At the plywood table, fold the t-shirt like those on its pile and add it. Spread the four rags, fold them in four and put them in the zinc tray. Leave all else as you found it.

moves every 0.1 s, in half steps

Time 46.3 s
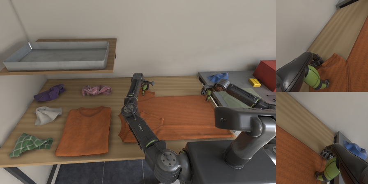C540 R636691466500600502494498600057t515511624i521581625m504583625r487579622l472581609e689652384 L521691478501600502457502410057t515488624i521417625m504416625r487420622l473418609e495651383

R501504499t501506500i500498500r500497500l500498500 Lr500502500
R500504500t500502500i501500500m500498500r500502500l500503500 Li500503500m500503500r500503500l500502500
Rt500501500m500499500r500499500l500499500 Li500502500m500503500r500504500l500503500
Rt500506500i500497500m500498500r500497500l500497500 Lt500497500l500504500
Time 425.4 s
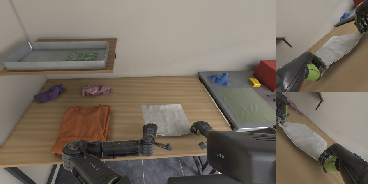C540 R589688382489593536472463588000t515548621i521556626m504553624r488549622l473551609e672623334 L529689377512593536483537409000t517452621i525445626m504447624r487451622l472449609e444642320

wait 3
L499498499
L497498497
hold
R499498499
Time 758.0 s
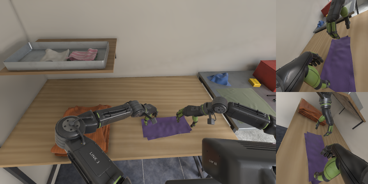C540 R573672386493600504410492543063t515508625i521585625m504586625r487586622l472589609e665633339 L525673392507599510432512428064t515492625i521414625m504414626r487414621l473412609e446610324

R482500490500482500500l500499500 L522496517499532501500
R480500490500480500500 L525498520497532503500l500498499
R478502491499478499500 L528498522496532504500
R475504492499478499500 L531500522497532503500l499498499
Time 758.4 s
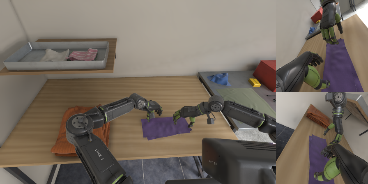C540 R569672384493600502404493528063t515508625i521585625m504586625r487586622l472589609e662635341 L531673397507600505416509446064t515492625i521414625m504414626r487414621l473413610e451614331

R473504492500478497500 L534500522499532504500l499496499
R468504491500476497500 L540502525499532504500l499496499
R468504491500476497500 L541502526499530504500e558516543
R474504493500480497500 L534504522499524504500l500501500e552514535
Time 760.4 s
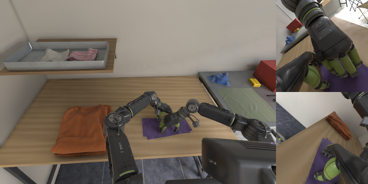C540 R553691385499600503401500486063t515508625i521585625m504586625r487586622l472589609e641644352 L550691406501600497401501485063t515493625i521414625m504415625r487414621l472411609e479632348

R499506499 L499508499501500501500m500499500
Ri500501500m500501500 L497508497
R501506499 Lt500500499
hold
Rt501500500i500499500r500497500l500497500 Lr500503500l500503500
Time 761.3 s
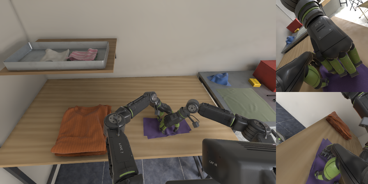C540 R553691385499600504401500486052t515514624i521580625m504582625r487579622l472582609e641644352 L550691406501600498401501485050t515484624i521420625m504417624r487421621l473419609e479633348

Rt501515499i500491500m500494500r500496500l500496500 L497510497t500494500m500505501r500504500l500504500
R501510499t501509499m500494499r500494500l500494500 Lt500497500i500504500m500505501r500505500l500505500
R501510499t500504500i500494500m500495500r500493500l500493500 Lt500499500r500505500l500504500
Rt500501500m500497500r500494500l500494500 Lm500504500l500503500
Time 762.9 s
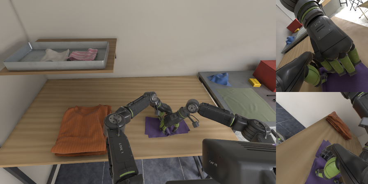C540 R552691385499600503401500486040t515520624i521574625m504575625r488571622l472573609e641644352 L550691406502600498401501485028t516470622i521430625m504425624r487430621l473427609e479633348

Rt500511498 Lt500499500r500502500l500502500
Rt501511498i500494500m500497500 Li500502500m500502501r500502500l500503500
Rt501513497i500492499m500496499r500498500l500498500 Lr500502500
Rt501513496i500491498m500495499l500497500 Lt500498500i500503500m500502501
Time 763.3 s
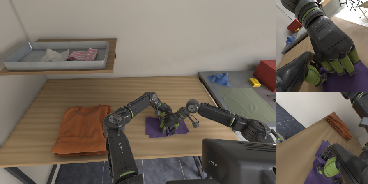C540 R552691385498600503401499486020t516534622i521568624m504570624r488568622l472570609e641645352 L550691406502600498401501485026t516470623i521431625m504427624r487432621l473430609e479633348

Rt501510497i500491498m500495499r500497500l500497500 Lt500492499i500505499m500504500r500501500l500501500
Rt501507499i500493499m500496500r500497500l500497500 Lt501487496i500508498m500505499r500501500
Rm500497500r500497500l500497500 Lt501483494i500511497m500507499r500502500l500502500
Rt500506499i500495500m500497500r500497500l500497500 Lt501485495i500510498m500506500r500503500l500503500
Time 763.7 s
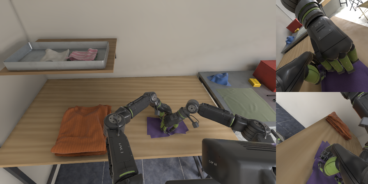C540 R552691385498600503401499486007t517542620i521561623m504565623r488565622l472567609e641645352 L550692406502600497401501485006t516457619i521439623m505434623r487434621l472432609e479633348

Ri499495500m500497500r500496500l500496500 Lm500504500r500503500l500503500
Rt500506498i499494499m500496500r500496500 Lt501490496i499509498m500504500r500503500l500503500
Ri500494499l500497500 Lt501490496i499510497m500505499r500503500l500503500
Rt501508497i500492498m500496499r500497500l500497500 L497508497t501488495i499511497r500503500l500503500
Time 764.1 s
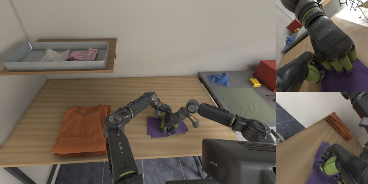C540 R552691385498600503401499486003t516543620i521560624m504562624r488561622l472562609e641645352 L550692406501600497401501485003t516456620i521439624m505437623r487438621l472436609e479633348

Rt501509497i500491498 Lt501487495i500511497m500505500r500503500l500503500
Rt502512495i500489497m500495499r500498500l500498500 Lt502486494i500512496m500505499
Rt502516493i499487496m500494499r500498500 Lt502485493i500514496m500506499r500502500l500502500
Rt502517492i499486495m501494498l500498500 Lt502484492i499514495m500506498r500502500l500502500
Rt502518492m501494498r500498500 Lr500502500
Ri500485495m501493498r500498500l500498500 Lt502483492i499515495m500506498r500502500l500502500
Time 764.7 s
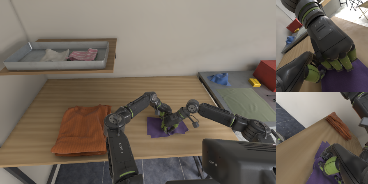C540 R552691385498600503401499486001t516544621i520560625m504560624r487557622l472559609e641645352 L550691406502600497401501485001t517455620i521440624m504439624r487442621l472440609e479633348

hold
Rt502519491i499484494r500498499
Ri499484494m500492497l500498500 Lt502482491m500506498r500501500l500501500
Rt502520491r500498500 Li499515494m500507498
hold
Ri499483494 Li499516494
Rt502520490 Lt502481491
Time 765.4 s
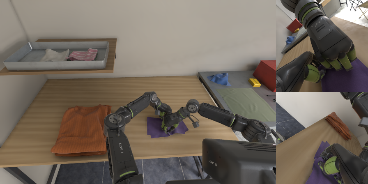C540 R552691385498600503401499486001t517544621i522559625m504559625r487554622l472556609e641645352 L550691406502600497401501485001t517455621i521440625m504440624r487444621l472442609e479633349

hold
Rt502521490m500491496r500498499l500499500 Lr500501500l500501500
R503510497
R503504497i498482493 L497504497
R503498497r500499500 L497498497
R500486497i499482493 L497486497t502481491e499484501
R500476497 L497476497i499517494m500507498
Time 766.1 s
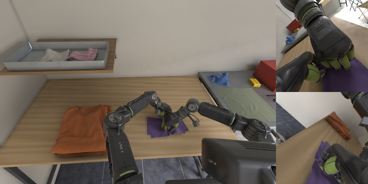C540 R552689385499600503401500486000t516544621i520560626m504559625r487554622l472555609e641644352 L549690406501600497401500485000t517455621i521440625m504440624r487445621l472443609e479631348

R500468497r500499500 L499468499
R500466497l500499500 L500466497t502480490r500501500l500501500
R500468497 L500466497i499518493m501507497
R500470497 L500470497r500501500l500501500
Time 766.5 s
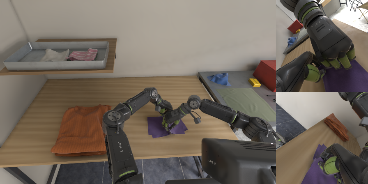C540 R552683385499600503401500486000t516544622i521560626m504559625r487553622l472554609e641641352 L549683406501600497401500485000t517455621i521440625m504441625r487445621l472443609e478628348

R500476497 L500476497r500501500
R499482499e499486501 L500482497
R499488499 L501490499
L501494499
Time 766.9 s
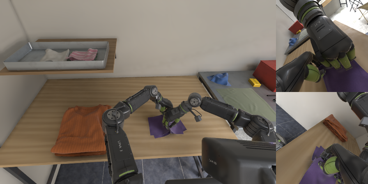C540 R552680385499600503401500486000t516544622i521560626m504559625r487553622l472554609e641638353 L549680406501600497401500485000t517455621i521441625m505441625r487446621l472444609e478626348

R501500499
hold
Ri499481493
Lt502479490
R500496497t502522489 L500496497
R500486497m500491497r500499500e499490501 L500488497m500508497l500501500e501490501
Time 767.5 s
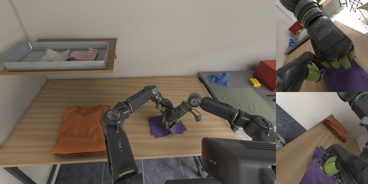C540 R552679385499600503401500486000t517543622i522559626m504559625r487553622l472554609e641638353 L549680406501600497401500485000t517455621i521440626m505441625r487446621l472444609e478626348

R500474497t502523489e499476501 L500474497e501476501
R500462497e497464500 L499462499r500501500e501466501
R500452497i498481492m501491496r500498499l500499500e497458500 L500452497t502479489i499519493e501458501
R499444499e497452500 L500444497e503452500
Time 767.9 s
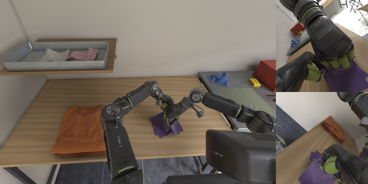C540 R552670385499600503401500486000t516544622i521559626m503558625r487552622l472554609e641631353 L549671406501600497401500485000t517455622i522441626m504441625r487447621l472445609e478618348

R499444499e499452501 L500444497e503452503
R501450499t503524488e499456501 L500450497t501478489l500501500e503458503
R501456499i500480492e499458501 L501454499e504460501
R500462497e499464501 L501462499m500508497e504464501
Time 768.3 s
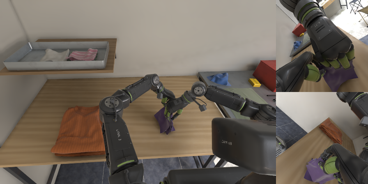C540 R552660385499600503401500486000t516544622i520559626m503558625r487551621l472553609e641621353 L549661406501600497401500485000t517455622i523441626m504441625r487447621l472446609e478608348

R500468497e497470500 L500468497e504470501
R500466497e497470500 L500466497e501470501
R500458497e497462500 L499458499i497519492m500509496r500501500e501464501
R500454497e497456500 L499454499e504458501
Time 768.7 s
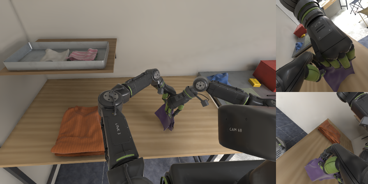C540 R552652385499600503401500486000t516544622i521559626m503558625r487551621l472553609e641613353 L549653406501600497401500485000t517455622i523441626m504442625r487448621l472446609e478600348

R500456497e497456500 L500456497e504458501
R500454497e497456500 L500454497e504458501
R500452497e497456500 L500452497e504456501
R500454497e497456500 L500454497e504458501
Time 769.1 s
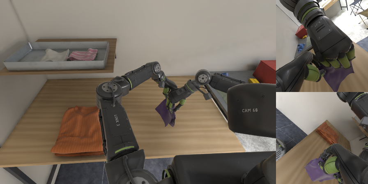C540 R552643385499600503401500486000t516544622i521559626m503558625r487551621l472553609e641603353 L549643406501600497401500485000t517455622i522441626m504442625r487448621l472446609e478590348

R500462497e497460500 L500462497e504462501
R500472497e497468500 L500472497e504470501
R500484497 L500484497e503486500
Le504500501
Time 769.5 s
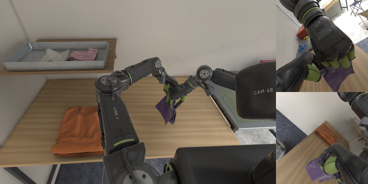C540 R552638385499600503401500486000t516544622i521559626m503558625r487551621l472553609e641596353 L549639406501600497401500485000t517455622i522441626m504442625r487448621l472446609e478584348

hold
hold
hold
hold
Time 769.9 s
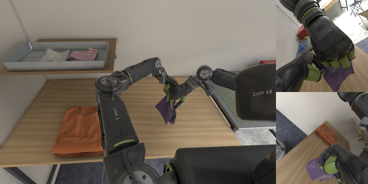C540 R552638385499600503401500486000t516544622i521559626m503558625r487551621l472553609e641597353 L549639406501600497401500485000t517455622i522441626m504442625r487448621l472446609e478584348

R501498499
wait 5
L500498497
hold
R498494496 L500494497
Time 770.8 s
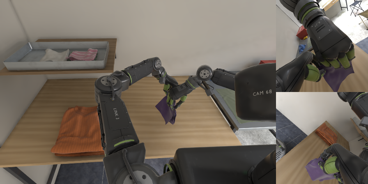C540 R553638385499600503401500486000t516544622i521559626m503558625r487551621l472553609e641597353 L549639406501600497401500485000t517455622i522441626m504442625r487448621l472446609e478584348

R497480495503502500500 L500480494501502499500
R495464493 L497460492503504500500
R492446491504504501500 L492442488504504501500
R485436487504506501500 L491430486504506501500e494466495
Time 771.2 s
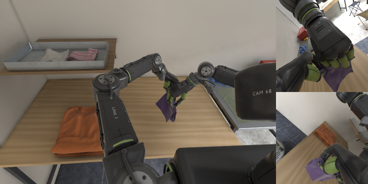C540 R551631384499600505401500488000t516544622i521559626m503558625r487551621l472553609e641593353 L549632405500600499401500487000t517455622i522441626m504442625r487448621l472446609e476581347

R482432487504506501500 L485428487504506501500e493464493
R479434487504504501500 L482428487504506501500e491462489
R477434487506504502500 L479430487503504503500
R475434489506504502500 L475430489503504503500
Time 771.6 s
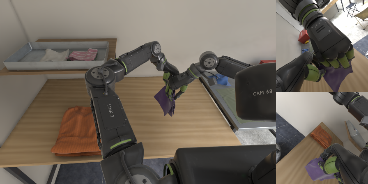C540 R547618382498600509400499491000t516544622i521559626m504558625r487551621l472553609e639586354 L545617403499600502400499491000t517455622i522441626m504442625r487448621l472446609e473572345

R472434489506502502500e478458504 L475428489504504501500
R471436490504502501500 L474430487504502501500
R471436490503502503500 L472430489504502504500
R470436489504502504500 L472432489504502504500e497466489
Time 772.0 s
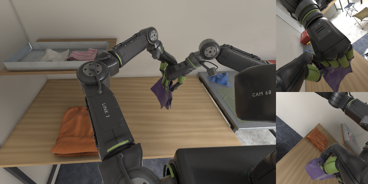C540 R541604380497599512400498493000t516544622i521559626m504558625r487551621l472553609e634577354 L539602401498600505400498493000t517455622i522441626m504442625r487448621l472446609e470566341

R470436489506500502500 L472432489504500504500e496466486
R468436491506500502500 L472432489503500503500e496470486
R465440491504500504500 L467434489503500503500e498474487
R464438492506500505500 L464436489504500504500e498472487
